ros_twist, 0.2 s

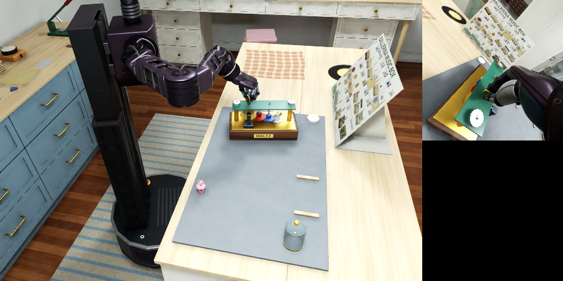R 444 -208 1035, 8 1 -100, 99 -12 8, 0, tips 12 34 104, 20 44 106, 6 46 105, -8 36 47, -18 35 43. Base. Camera 245 -1234 1704, 4 77 -64, 99 -9 -5

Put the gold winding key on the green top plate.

twist: {linear: {x: 0.003, y: 0.000, z: 0.007}, angular: {x: 0.00, y: 0.00, z: 0.00}}
gripper: {position: 0.000}
thumb: {thumb_x: 0.004, thumb_y: -0.029, thumb_z: 0.014}
index: {index_x: 0.003, index_y: 0.019, index_z: 0.009}
middle: {middle_x: 0.001, middle_y: 0.008, middle_z: 0.001}
ring: {ring_x: 0.000, ring_y: 0.000, ring_z: 0.000}
little: {little_x: 0.000, little_y: 0.000, little_z: 0.000}
cmd_vel: {linear: {x: 0.000, y: 0.000}, angular: {z: 0.00}}
